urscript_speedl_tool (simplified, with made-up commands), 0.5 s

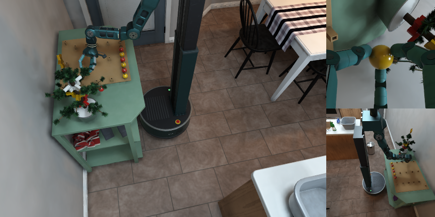R -473 1075 967, -19 51 -84, -1 -85 -52, 33, tips 0 -24 152, 22 13 152, -22 13 152. Base. Camera 2048, 2 85 53, 100 -2 0

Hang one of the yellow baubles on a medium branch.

speedl(in_tool([0.049, 0.159, 0.116, -0.61, -0.05, 0.66]), a=5)
rq_move(224)
set_thumb([0.000, 0.000, 0.000])
set_index([0.000, 0.000, 0.000])
set_middle([0.000, 0.000, 0.000])
set_base([0.000, 0.000, 0.000])
